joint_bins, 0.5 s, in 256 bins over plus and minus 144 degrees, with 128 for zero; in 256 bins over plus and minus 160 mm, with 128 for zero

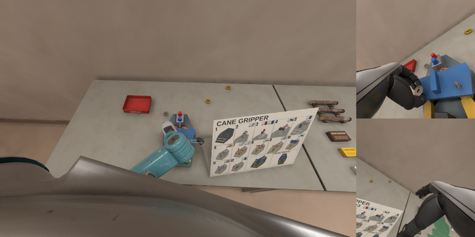R joints 93 70 -44 112 82 -103 36, 426 -363 1298, 0 0 -100, 100 0 0, 96, tips 15 -12 123, 21 106 124, 4 106 125. L joints 1 3 -44 115 -46 -101 72, 352 125 872, 10 10 -99, -74 -66 -14, 27, tips 16 -24 124, 24 -66 126, 6 -66 125. Torso joints 384. Base. Head 15 57. Camera 111 18 1427, 52 14 -84, 26 -97 0

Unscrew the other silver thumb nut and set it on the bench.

128 128 128 128 128 128 128 255 128 128 128 128 128 128 128 128 128 133 157 126 140 166 158 102 94 127 130 128 128 123 128 128 124 128 127 128 128 128 128 128
